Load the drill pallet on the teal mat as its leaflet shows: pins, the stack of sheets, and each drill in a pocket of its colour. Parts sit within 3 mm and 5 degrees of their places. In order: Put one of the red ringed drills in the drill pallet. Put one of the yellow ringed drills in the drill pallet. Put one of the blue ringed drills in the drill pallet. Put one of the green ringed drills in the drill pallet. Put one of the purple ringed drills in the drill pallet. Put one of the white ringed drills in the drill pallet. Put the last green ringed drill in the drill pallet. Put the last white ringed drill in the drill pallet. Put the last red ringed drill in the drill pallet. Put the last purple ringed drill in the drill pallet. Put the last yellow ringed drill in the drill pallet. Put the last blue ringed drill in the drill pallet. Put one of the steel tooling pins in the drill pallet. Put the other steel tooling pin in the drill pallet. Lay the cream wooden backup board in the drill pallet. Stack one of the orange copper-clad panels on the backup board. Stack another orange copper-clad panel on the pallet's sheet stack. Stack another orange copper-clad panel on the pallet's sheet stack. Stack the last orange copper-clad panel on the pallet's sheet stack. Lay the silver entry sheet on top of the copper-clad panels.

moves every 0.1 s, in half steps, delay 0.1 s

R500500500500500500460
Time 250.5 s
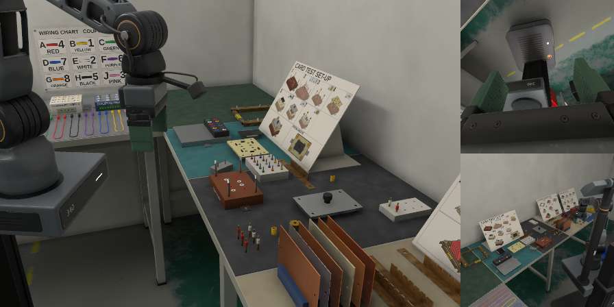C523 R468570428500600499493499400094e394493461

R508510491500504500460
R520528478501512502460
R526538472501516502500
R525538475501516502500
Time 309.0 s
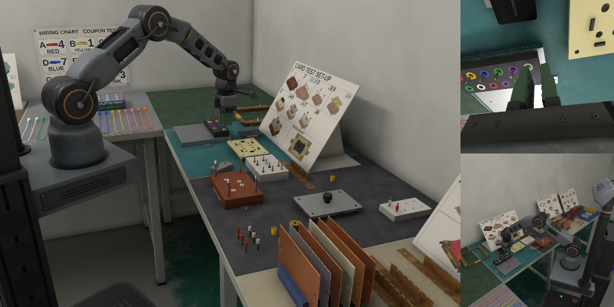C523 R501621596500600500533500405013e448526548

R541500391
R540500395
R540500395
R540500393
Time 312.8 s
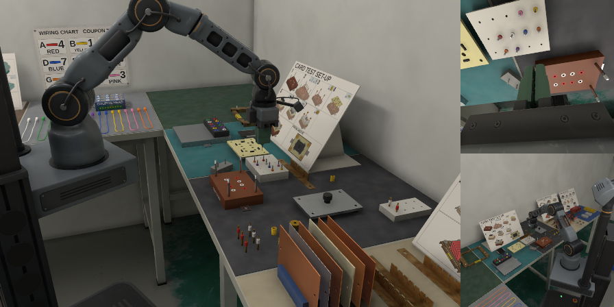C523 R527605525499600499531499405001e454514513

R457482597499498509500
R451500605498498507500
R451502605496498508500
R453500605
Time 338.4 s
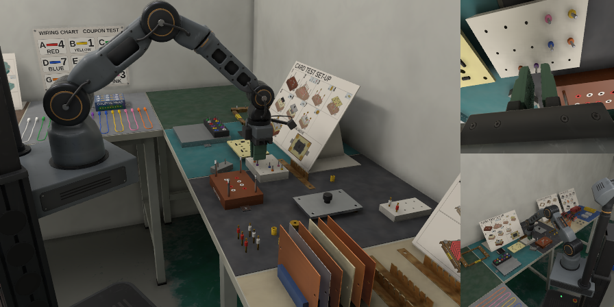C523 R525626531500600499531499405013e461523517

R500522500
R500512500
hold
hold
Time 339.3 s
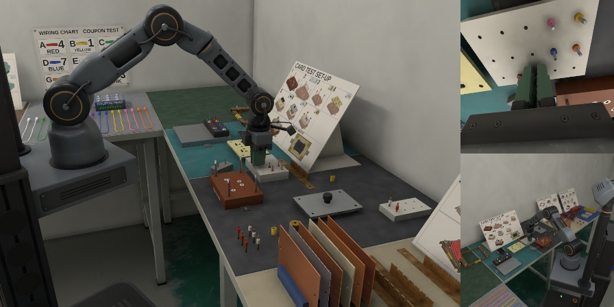C523 R525630531500600499531499405002e462525518

hold
R500496500
R500472500
R499446503
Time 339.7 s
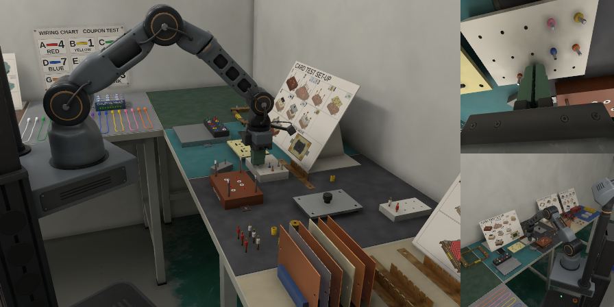C523 R525630531500600499531499405001e462525518

R489428518
R479430539
R468456568
R457482591
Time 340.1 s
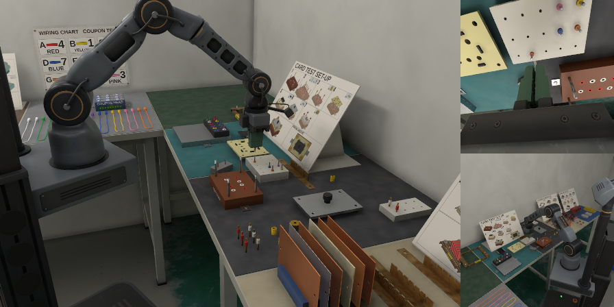C523 R523616537500600499531499405001e456518518

R452500601
R452500601
R450500602
R452500601
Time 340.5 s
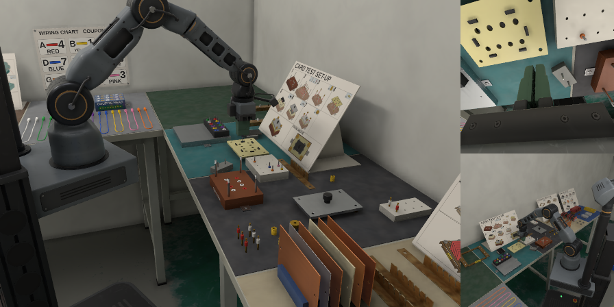C523 R513615557500600499531499405001e451515527

R451500603
R452500601
R451500599
R451500599
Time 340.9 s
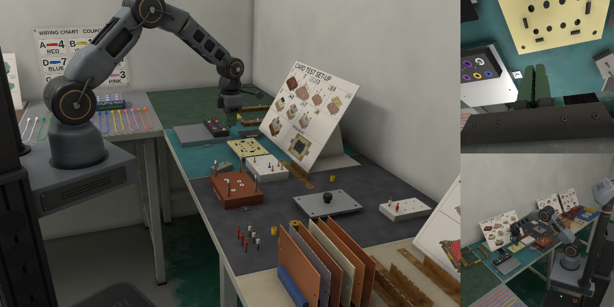C523 R501615581500600499531499405001e446517539

R450500602
R452500601502498499500
R453504596
R456508589
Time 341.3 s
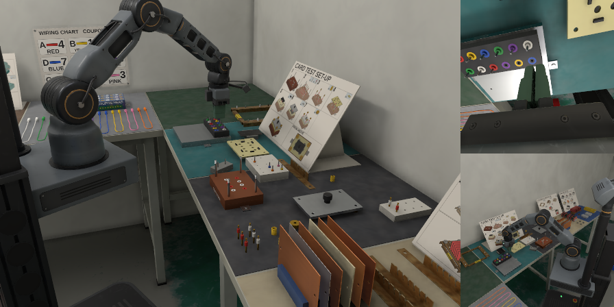C523 R491615602501600500532500405001e441521549

R470520561501500502500
R486530532
R498524511
hold
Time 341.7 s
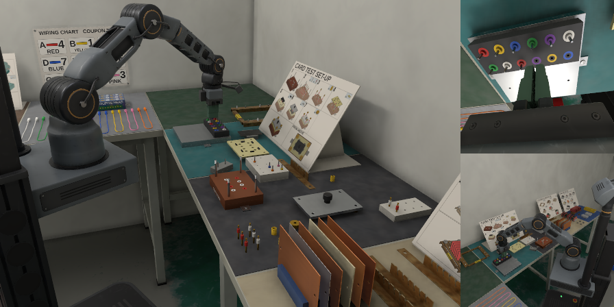C523 R487620611500600500532500405001e441526554

hold
hold
hold
R499502498
R499504498
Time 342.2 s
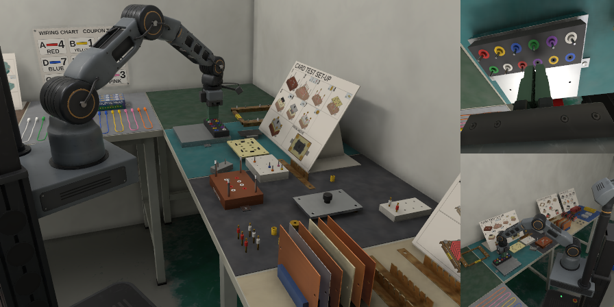C523 R487620611500600500532500405001e441527555

R502508499
R502510499
R500512500
R500510500
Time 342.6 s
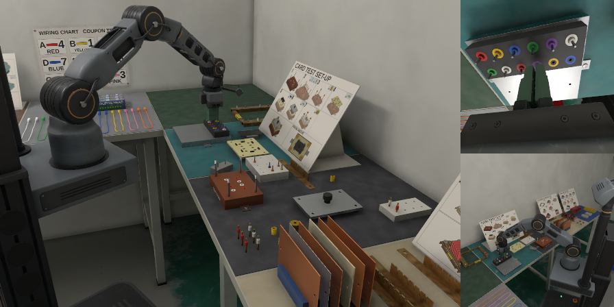C523 R487622611500600500532500405001e441528555

R500512500
R500512500
R500512500
R500512500
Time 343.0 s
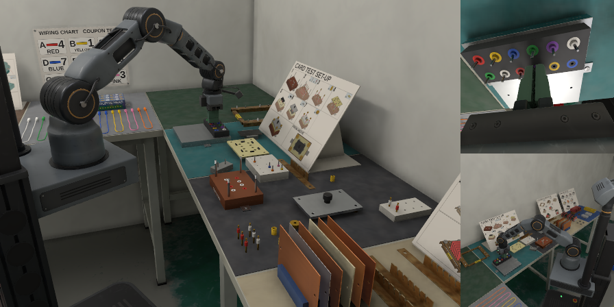C523 R487624611500600500532500405001e442528555

R500512500
R500508500
hold
hold
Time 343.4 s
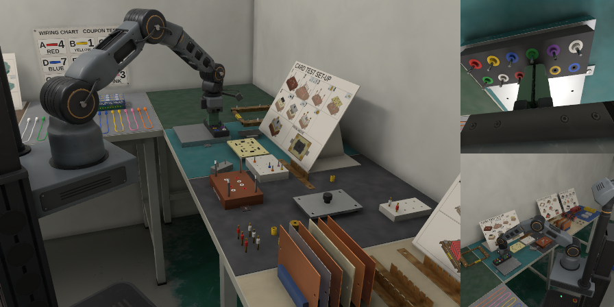C523 R487626611500600500532500405001e442530556

R500500500500500500512
hold
hold
hold
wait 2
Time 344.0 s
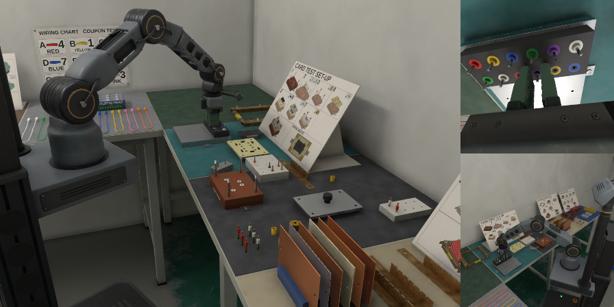C523 R487626611500600500532500405013e442530556

R502496499
R504476494
R511460483
R529468454
R548490424
